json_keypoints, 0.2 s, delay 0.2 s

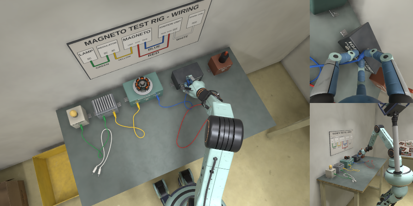R 560 -248 920, 76 1 -65, 33 -87 37, 16, tips 0 -16 146, 13 8 146, -14 8 147. Base. Camera 179 115 2003, 29 -13 -95, -38 -93 1
{"arm": {"points": [469.4, -249.6, 998.8, 554.2, -232.8, 913.7, 566.1, -264.2, 927.0], "thumb": [0.0, -15.9, 146.1], "index": [13.5, 8.2, 146.1], "middle": [-14.4, 8.2, 146.8]}, "base": [0.0, 0.0, 0.000]}

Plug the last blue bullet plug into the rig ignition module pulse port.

{"arm": {"points": [465.3, -250.6, 991.6, 555.5, -235.2, 911.9, 566.2, -266.5, 926.1], "index": [13.8, 8.5, 147.5], "middle": [-13.9, 8.2, 146.8]}, "base": [-0.1, 0.0, 0.000]}
